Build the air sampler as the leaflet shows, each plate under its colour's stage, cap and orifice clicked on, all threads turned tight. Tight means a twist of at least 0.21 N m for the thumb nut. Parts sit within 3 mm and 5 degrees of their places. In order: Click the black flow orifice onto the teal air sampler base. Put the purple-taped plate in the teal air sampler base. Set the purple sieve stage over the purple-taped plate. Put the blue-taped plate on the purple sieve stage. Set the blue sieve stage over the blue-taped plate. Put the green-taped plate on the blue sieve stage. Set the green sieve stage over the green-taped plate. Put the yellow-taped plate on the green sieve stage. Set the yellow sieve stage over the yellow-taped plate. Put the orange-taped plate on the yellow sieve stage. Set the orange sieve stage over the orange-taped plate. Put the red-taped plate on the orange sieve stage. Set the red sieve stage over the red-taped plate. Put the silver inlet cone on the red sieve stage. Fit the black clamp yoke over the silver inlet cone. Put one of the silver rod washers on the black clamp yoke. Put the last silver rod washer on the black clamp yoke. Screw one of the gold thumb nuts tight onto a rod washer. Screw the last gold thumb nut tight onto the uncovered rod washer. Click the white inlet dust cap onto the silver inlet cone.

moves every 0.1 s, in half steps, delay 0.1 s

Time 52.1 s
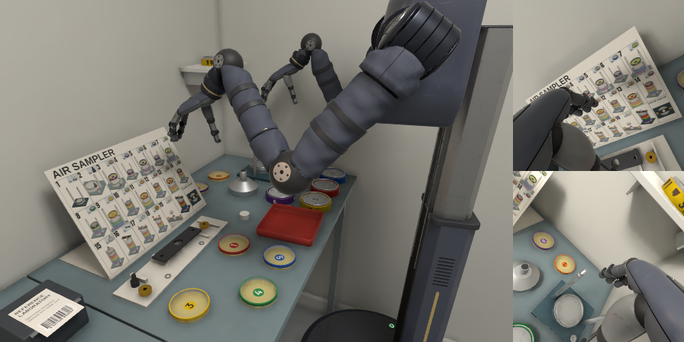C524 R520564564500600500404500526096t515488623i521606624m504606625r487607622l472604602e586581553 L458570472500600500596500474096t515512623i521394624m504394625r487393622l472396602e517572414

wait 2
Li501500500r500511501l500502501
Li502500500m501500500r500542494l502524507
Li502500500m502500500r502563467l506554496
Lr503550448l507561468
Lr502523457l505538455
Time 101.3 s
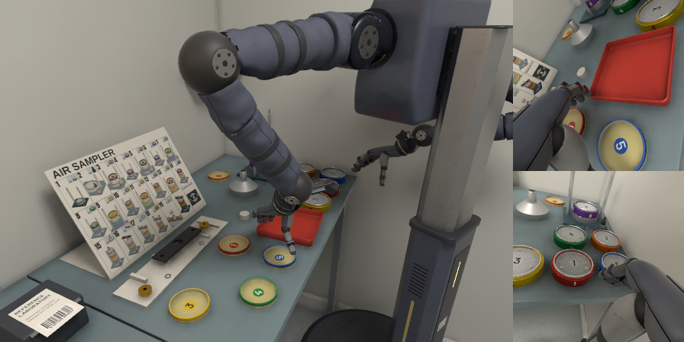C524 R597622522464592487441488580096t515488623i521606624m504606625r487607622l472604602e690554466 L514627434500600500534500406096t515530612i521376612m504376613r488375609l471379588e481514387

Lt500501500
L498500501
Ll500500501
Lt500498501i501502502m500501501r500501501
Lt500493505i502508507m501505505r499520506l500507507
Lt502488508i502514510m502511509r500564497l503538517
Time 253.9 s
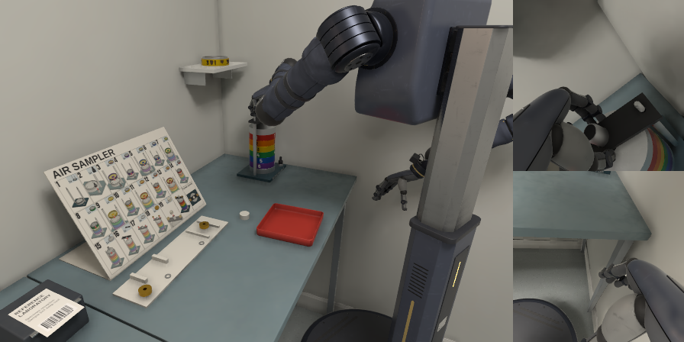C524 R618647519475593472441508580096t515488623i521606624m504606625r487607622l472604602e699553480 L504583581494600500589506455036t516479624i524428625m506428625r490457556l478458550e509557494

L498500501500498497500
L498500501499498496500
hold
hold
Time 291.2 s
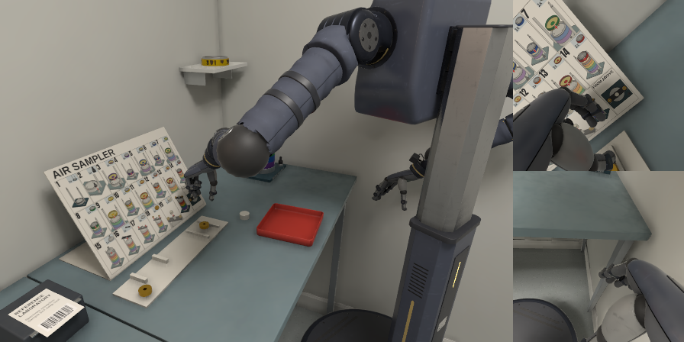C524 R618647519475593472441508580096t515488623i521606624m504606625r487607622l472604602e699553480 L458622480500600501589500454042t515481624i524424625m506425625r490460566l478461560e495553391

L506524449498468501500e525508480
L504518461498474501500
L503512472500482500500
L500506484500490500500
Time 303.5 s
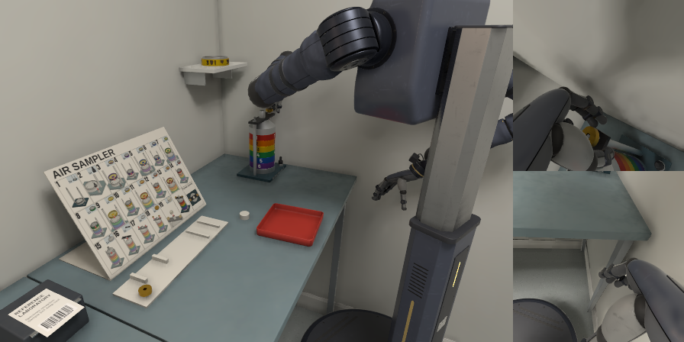C524 R618647519475593472441508580096t515488623i521606624m504606625r487607622l472604602e699553480 L516579599500600500549500413031t515476625i524432625m507429626r490459566l479460559e505543501

L459500497m500500499l500500501
L456502487m500499500
L452502479
L478502463t496493499e467508468
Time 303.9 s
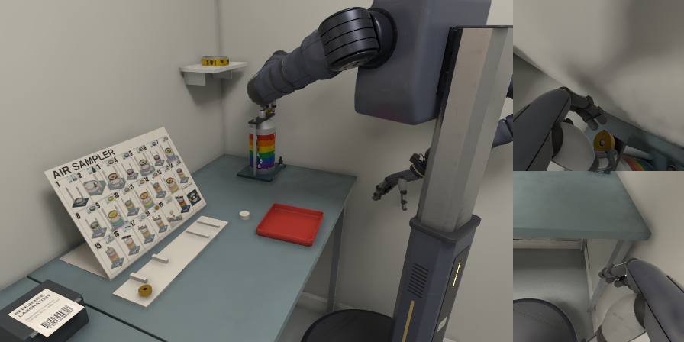C524 R618647519475593472441508580096t515488623i521606624m504606625r487607622l472604602e699553480 L508579598500600499549499413037t517482625i524430625m507430625r490459566l479461560e501543498

L513502456t498495499
L535502480t500499500
L545500515
L559500529i500504499
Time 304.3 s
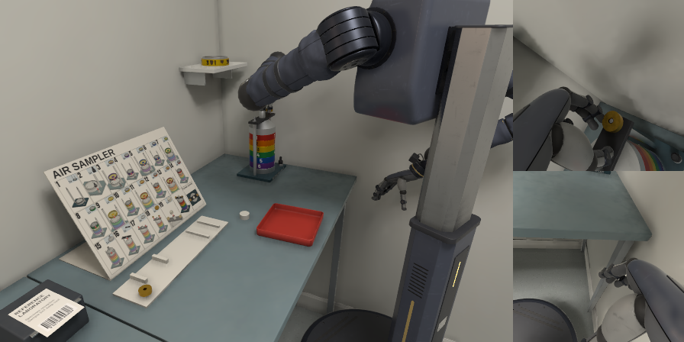C524 R617647519475593472441508580096t515488623i521606624m504606625r487607622l472604602e699553480 L509579592500600500550500414033t515476624i523425626m507430625r490459566l479460560e500545495

L560500526i500509499
L526500526i499508499m500505499
L483500527i500502500m500509498
L460498514i500499500m500504499
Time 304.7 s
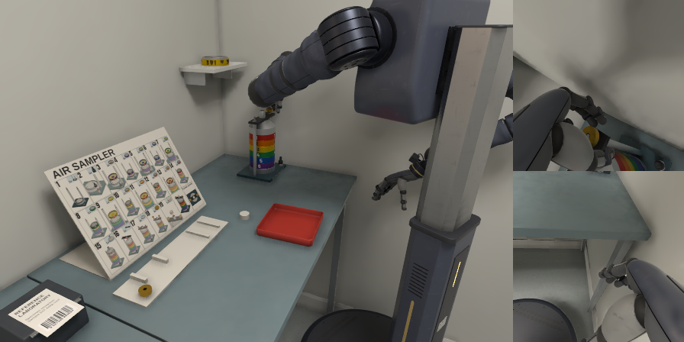C524 R618647519475593472441508580096t515488623i521606624m504606625r487607622l472604602e699553480 L516579598500600499550500413030t515476625i523432625m506429625r490459566l479460560e505543501

L460500498m500501500
L457502488m500499500
L452502479i500499500
L477502462t495493498
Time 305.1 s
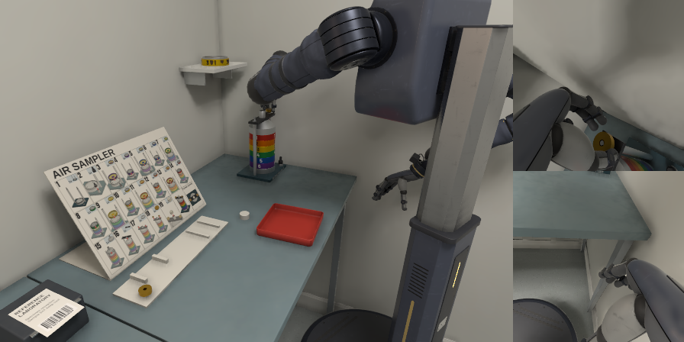C524 R618647519475593472441508580096t515488623i521606624m504606625r487607622l472604602e699553480 L508579598500600500549500413037t518482625i524431625m506431625r490459566l479460560e501543498

L512502454
L535502480t500499499e497508493
L545500515t501501500
L559498529t501501501i501504500
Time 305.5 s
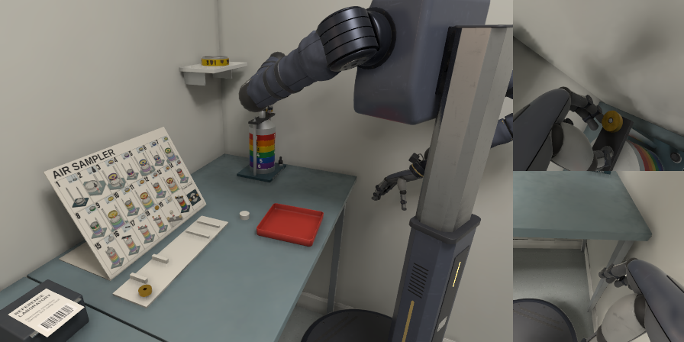C524 R617647519475593472441508580096t515488623i521606624m504606625r487607622l472604602e699553480 L509579592500600500550500414033t514476624i523425626m506430625r490459566l479460560e500545495

L560500526i501509499
L527500527i500508499
L483500527i500502500m501509499
L460498514i500499500
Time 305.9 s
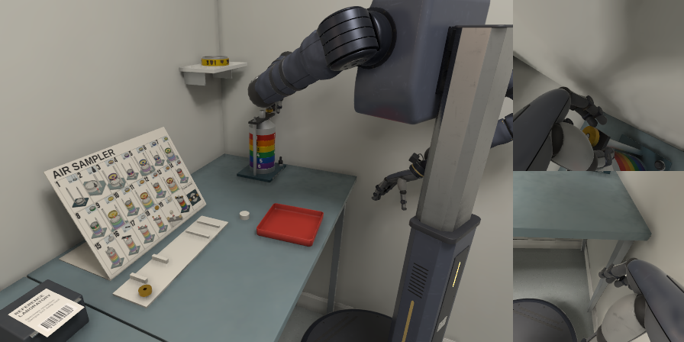C524 R618647519475593472441508580096t515488623i521606624m504606625r487607622l472604602e699553480 L516579599500600499550500413031t515477625i524432625m506429625r490459566l479460560e505543501

L459500497m500501500
L457502488m500499500
L452502482t496497499
L474502477t495493499
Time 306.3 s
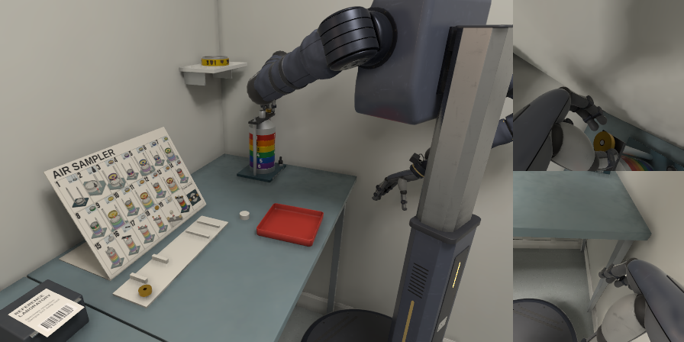C524 R618647519475593472441508580096t515488623i521606624m504606625r487607622l472604602e699553480 L508579598500600500549499413037t518483625i524431625m507431625r490459566l479460560e501543498

L504502479t497493499
L513502487t500498500
L509498495t501500500
Lt501501500
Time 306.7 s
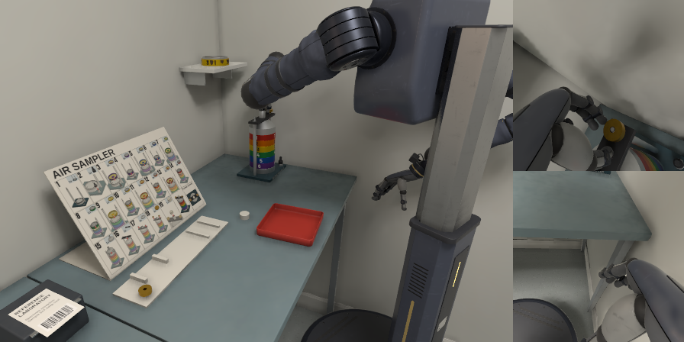C524 R618647519475593472441508580096t515488623i521606624m504606625r487607622l472604602e699553480 L507579594500600500549500413030t514475624i524431625m507430625r490459566l479460560e500545496

hold
L499502496
L502502483
L508502475
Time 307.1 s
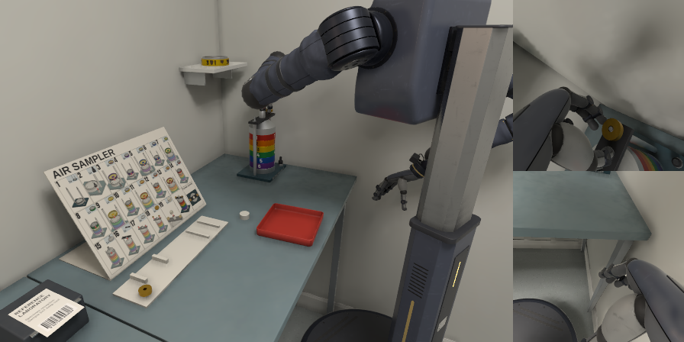C524 R618647519475593472441508580096t515488623i521606624m504606625r487607622l472604602e699553480 L508579594500600500550500413030t515476624i524430625m507430625r490459566l479460560e499545495

L523500494e501500502
L541500519
L557500529i500507499
L558500525i500510499
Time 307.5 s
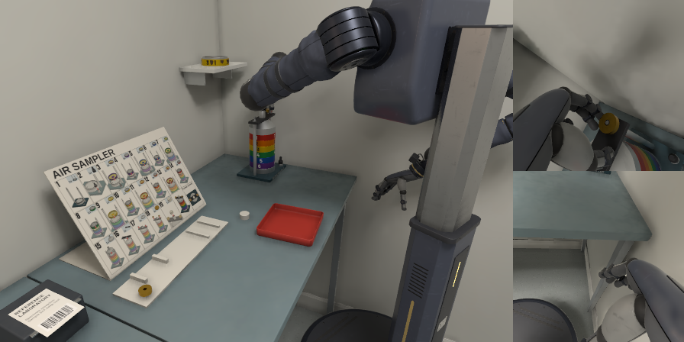C524 R617647519475593472441508580096t515488623i521606624m504606625r487607622l472604602e699553480 L511579594500600500550500414035t515476624i524423626m507429626r490459566l479460560e502545497

L527500527i499509499m500505499
L484500528i500501500m500509498
L462498513i500498500m500504499
L459500497m499500500
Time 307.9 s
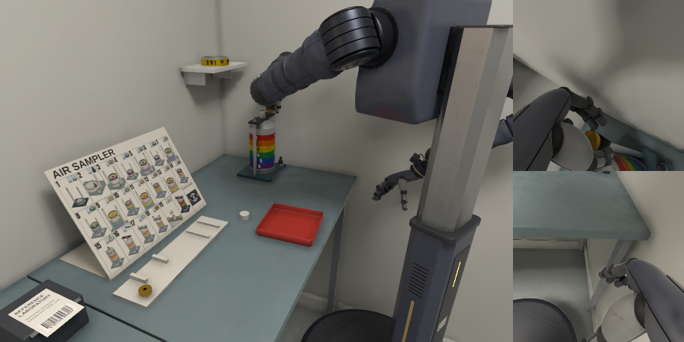C524 R618647519475593472441508580096t515488623i521606624m504606625r487607622l472604602e699553480 L514579600500600499550499413029t515476624i524433625m506431625r490459566l479460560e505543501

L456502487m500499500
L452502479
L477502462t495493499
L512500454e472518466
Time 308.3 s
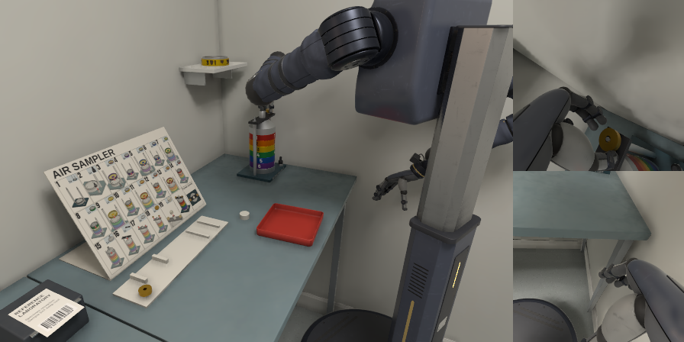C524 R618647519475593472441508580096t515488623i521606624m504606625r487607622l472604602e699553480 L506579596500600500550500413033t515478625i524431625m506430625r490459566l479460560e499545496

L535500480t500499500
L545500515
L559500529
L561500528i501508499
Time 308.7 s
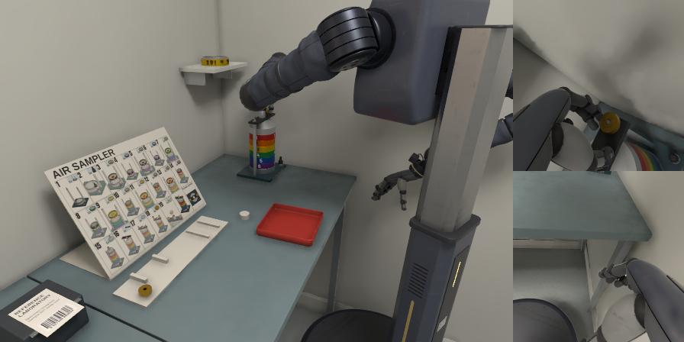C524 R617647519475593472441508580096t515488623i521606624m504606625r487607622l472604602e699553480 L511580594500600500550500414035t515476624i523423626m506429625r490459566l479460560e502545497

L527500527i500508499
L486500527i500502500m500508498
L462498513i500499500
L459500497m500501500
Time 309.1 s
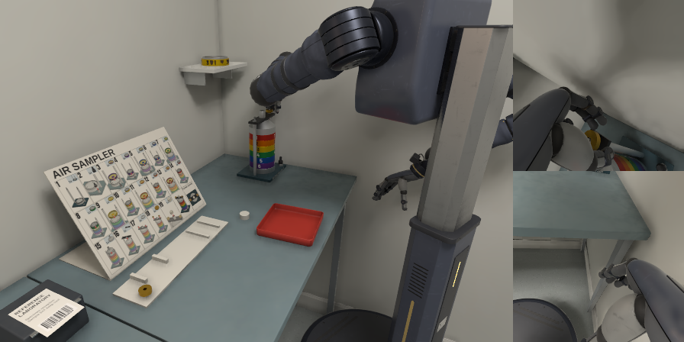C524 R618647519475593472441508580096t515488623i521606624m504606625r487607622l472604602e699553480 L514580600500600499549500413030t515476624i524432625m506430625r490459566l479460560e505543501

L454502488m500499500
L451502483m500499501
L475502479t496493499
L505502478t498494499
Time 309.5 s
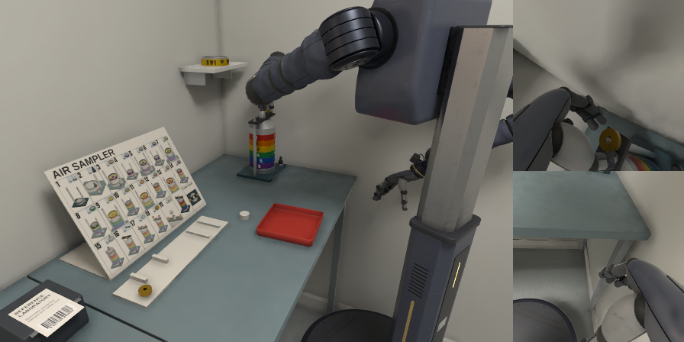C524 R618647519475593472441508580096t515488623i521606624m504606625r487607622l472604602e699553480 L506579597500600500550500413033t515479625i524430625m506430625r490459566l479460560e500544497

L513502484t500499500
hold
hold
hold
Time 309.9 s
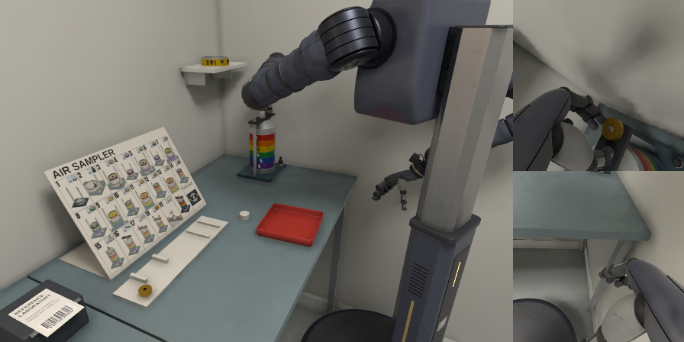C524 R618647519475593472441508580096t515488623i521606624m504606625r487607622l472604602e699553480 L508580594500600500550500413031t515476624i524430625m506430626r490459566l479460560e500545495

L500500490e489498493
L503500482
L519498498
L539500520
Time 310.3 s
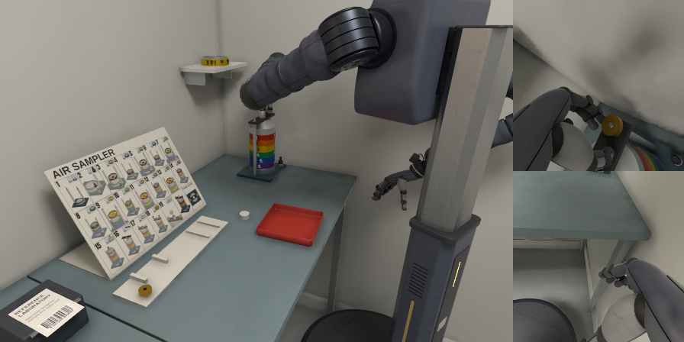C524 R618647519475593472441508580096t515488623i521606624m504606625r487607622l472604602e699553480 L508580592500600500550500413032t515476624i524428625m506430626r490459566l479460560e499545495

L554500529i500503500
L555500527i500506500
L526498523
L491498518i500501500m500505498
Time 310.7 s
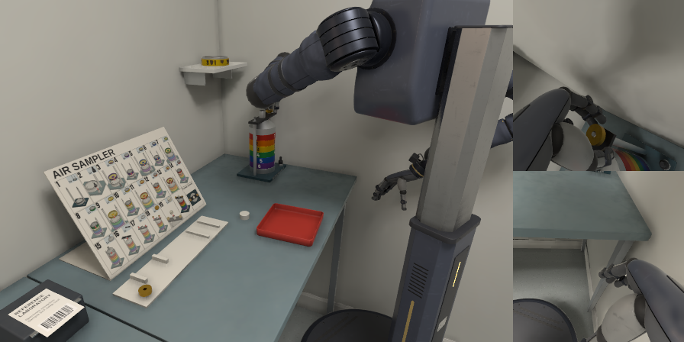C524 R618647519475593472441508580096t515488623i521606624m504606625r487607622l472604602e699553480 L517580598500600499549499413032t515476624i524431625m506428626r490459566l479460560e505544500

L465498505i500499500
L460500491
L455502482
L455500479m500499501
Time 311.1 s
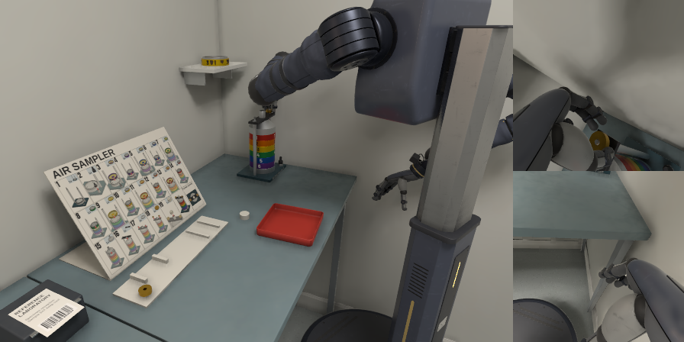C524 R618647519475593472441508580096t515488623i521606624m504606625r487607622l472604602e699553480 L511580598500600500549499413033t517479625i524430625m506431625r490459566l479460560e502544498

L479500471
L509500467e480510475
L532502489
L542500517
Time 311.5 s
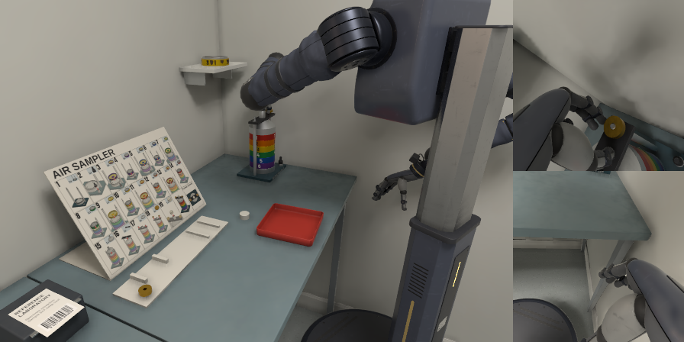C524 R618647519475593472441508580096t515488623i521606624m504606625r487607622l472604602e699553480 L508580592500600500550500413032t515477625i524429626m506430626r490459566l479460560e499545494

L555500530
L555500527i501506499
L526500523i500504499m501504499
L489498519i500501500
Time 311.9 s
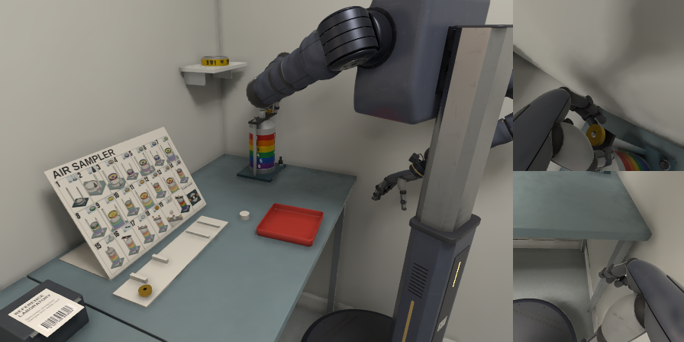C524 R618647519475593472441508580096t515488623i521606624m504606625r487607622l472604602e699553480 L517580598500600500549499413033t515477625i524430625m506427626r490459566l479460560e505544500

L465498505
L460500491i500499500
L455502482
L455500479
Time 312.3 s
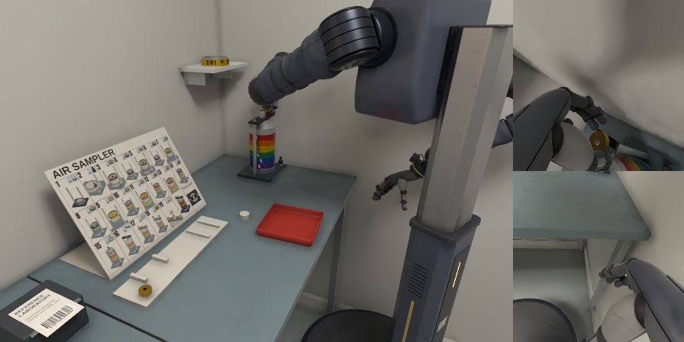C524 R618647519475593472441508580096t515488623i521606624m504606625r487607622l472604602e699553480 L511580598500600500549499413033t517479625i524430625m507430625r490459566l479460560e502544498

L478500469t498496499
L509500467
L531500491e502504499
L542498517e520492522
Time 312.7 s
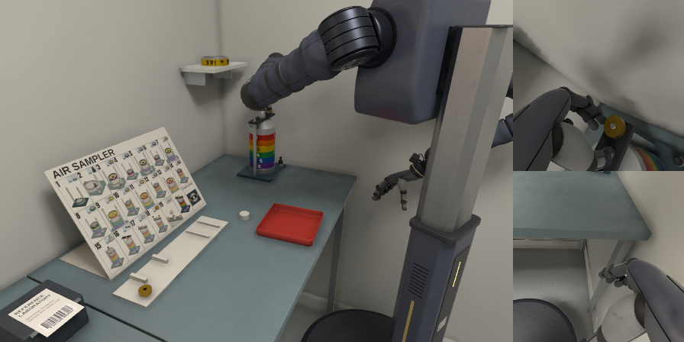C524 R618647519475593472441508580096t515488623i521606624m504606625r487607622l472604602e699553480 L508580592500600500550500413031t515476624i524429625m507431625r490459566l479460560e499546494

L555498530t500501500e532492531
L557500526t500503501i500504500m500498500e534494529
L533500519t500502500i500502500m500501499
L499498511i500499500
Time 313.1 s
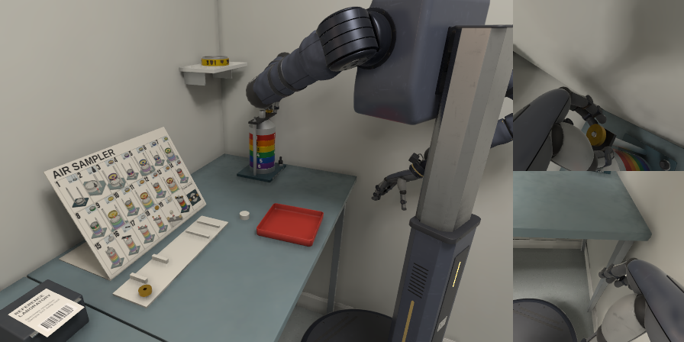C524 R618647520475593472441508580096t515488623i521606624m504606625r487607622l472604602e699553480 L517580598500600500550499413034t515478625i524429625m507427626r490459566l479460560e505544500

L470500498
L463502486
L476504489
hold
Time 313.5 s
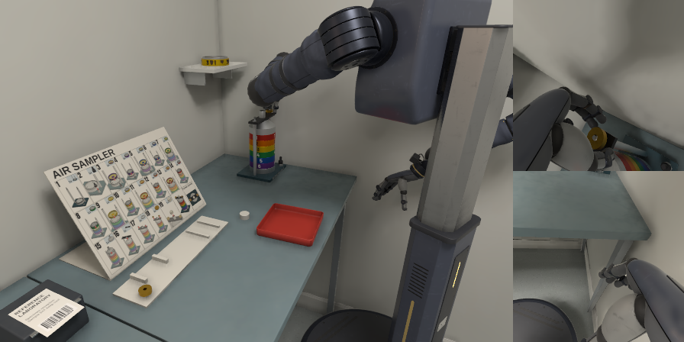C524 R618647519475593472441508580096t515488623i521606624m504606625r487607622l472604602e699553480 L512580597500600500550500413035t515478624i524428625m506428625r490459566l479460560e502544498

hold
hold
hold
L497500500t500496500i500502500m500502500r500500499l500500499
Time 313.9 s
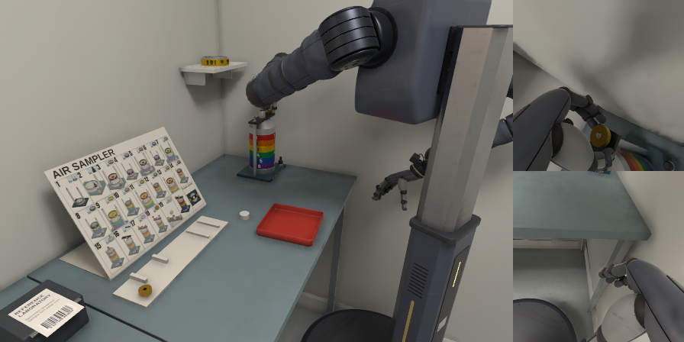C524 R618647519475593472441508580096t515488623i521606624m504606625r487607622l472604602e699553480 L512580597500600500549500413035t515478624i524428625m506428625r490459566l479460560e502544498

Lt500499500r500501500l500501500
Lt500496500i500502500l500500499
L503498500t500501500l501500500
L513498507
